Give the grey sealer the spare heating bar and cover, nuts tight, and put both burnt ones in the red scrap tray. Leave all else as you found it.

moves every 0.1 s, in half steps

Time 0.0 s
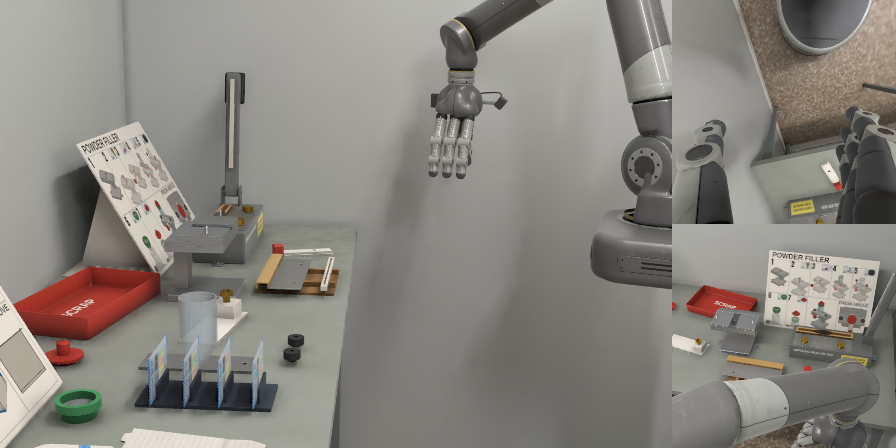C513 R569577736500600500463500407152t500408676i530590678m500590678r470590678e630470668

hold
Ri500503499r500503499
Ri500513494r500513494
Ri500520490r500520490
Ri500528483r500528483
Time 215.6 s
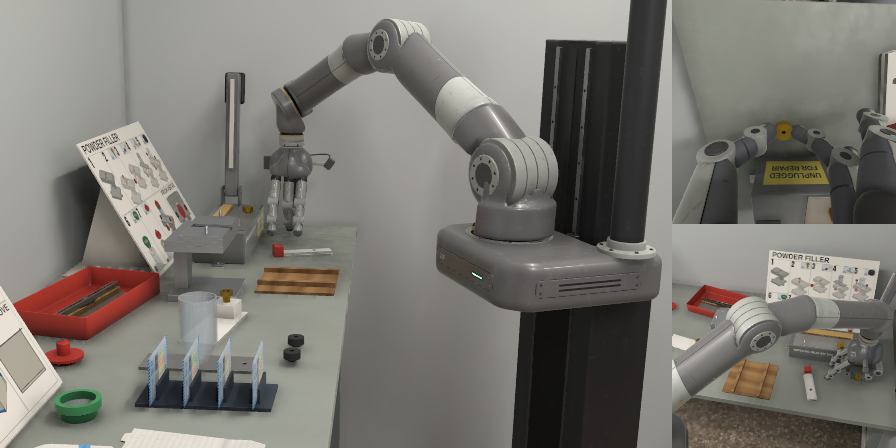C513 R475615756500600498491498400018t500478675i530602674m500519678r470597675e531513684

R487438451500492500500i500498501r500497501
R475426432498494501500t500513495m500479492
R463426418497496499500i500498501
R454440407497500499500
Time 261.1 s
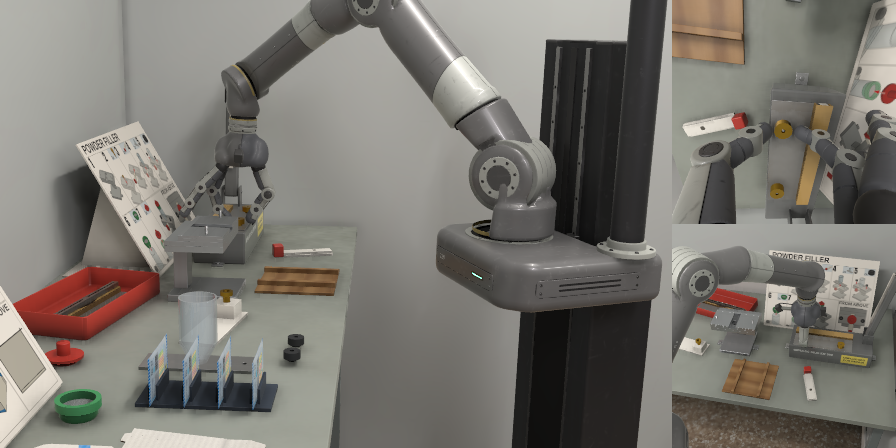C513 R450602708495600500400495502029t500472675i530612667m500525677r470613666e520490648

R500496500t500493501i500511492m500508501r500510492
R500482500t500490500i500508494m500510500r500507494
R502466499i500505496r500505496
R506460499t500495500
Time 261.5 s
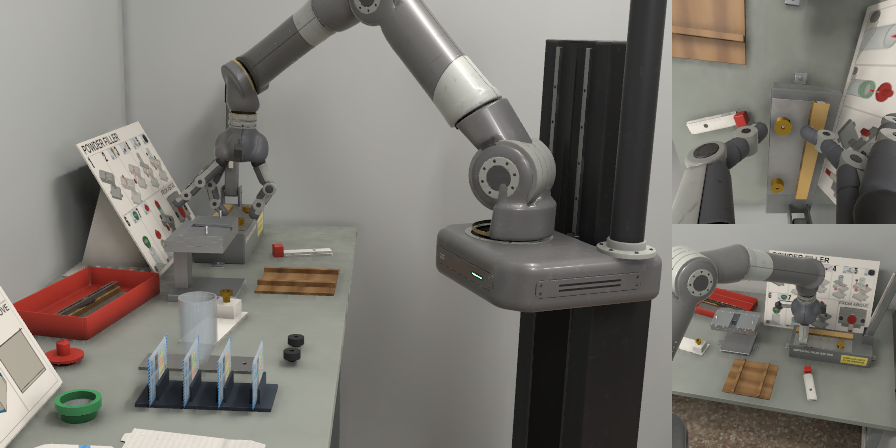C513 R450598708494600500400494502046t500464676i530623658m500534678r470623658e521489648

R514456502499500498500m500502500
R531448504i500502498
R547436505500500496500i500503497
R564424506
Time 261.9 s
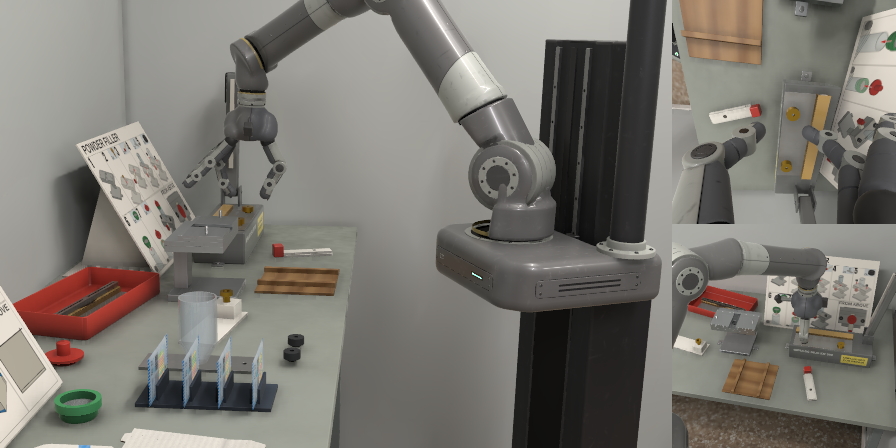C513 R456586709496600500400496502049t500463676i530622659m500535678r470624657e527484645

R568418506500500496500
R566422507499500494500
R556434505
R538452505498500496500
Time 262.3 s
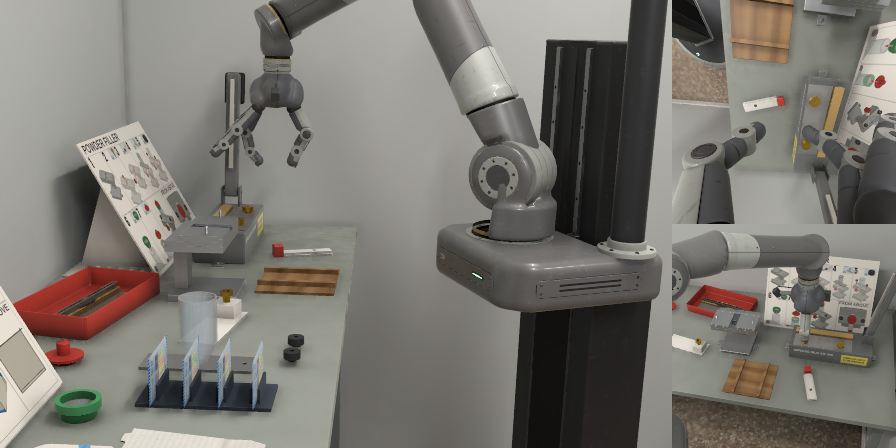C513 R470570710498600501400498502049t500463676i530622659m500535678r470624657e538477640

R526468503498500496500
hold
R503498501
R500500500
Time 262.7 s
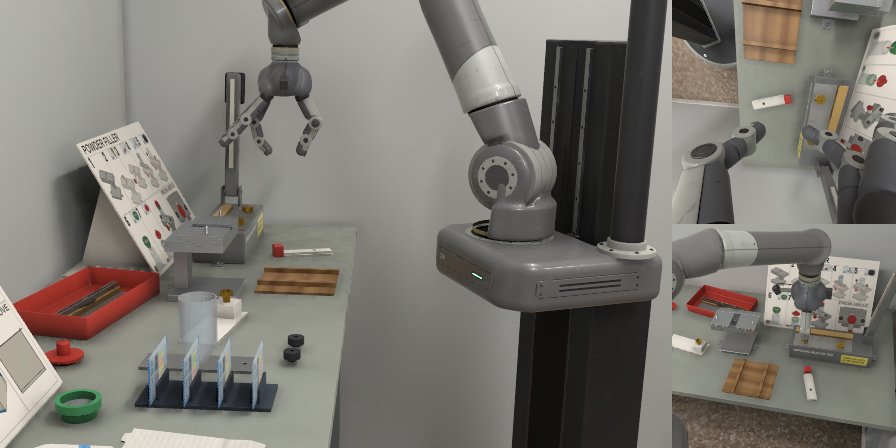C513 R474566710500600500400500502049t500463676i530622659m500535678r470624657e540476639

hold
hold
hold
hold
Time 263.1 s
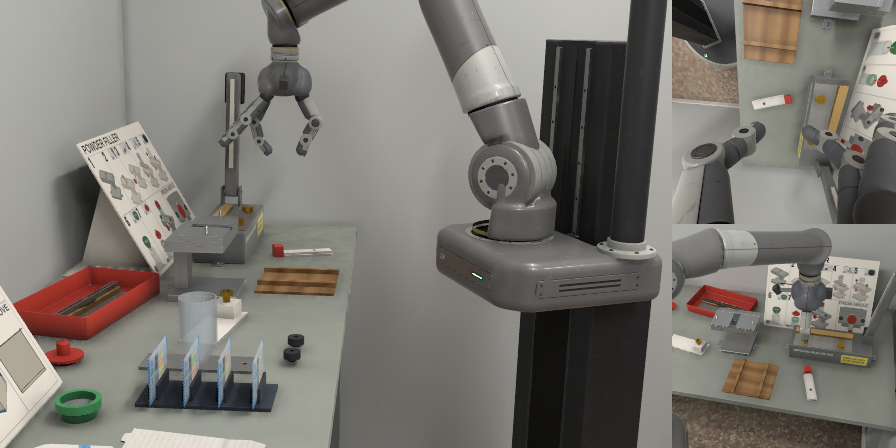C513 R474565710500600500400500502049t500463676i530622659m500535678r470624657e539476639

hold
hold
hold
